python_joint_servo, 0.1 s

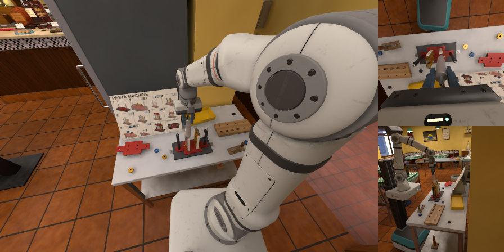R joints -20 2 119 0 59 10, 424 133 279, 0 0 -100, -17 98 0, 27. Torso joints 532. Base. Camera 2 147 721, 66 -3 -75, -4 -100 0
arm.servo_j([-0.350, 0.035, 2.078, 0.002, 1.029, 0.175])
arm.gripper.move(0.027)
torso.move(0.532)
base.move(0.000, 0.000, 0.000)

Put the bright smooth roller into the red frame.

arm.servo_j([-0.351, 0.079, 2.136, 0.002, 0.927, 0.175])
arm.gripper.move(0.018)
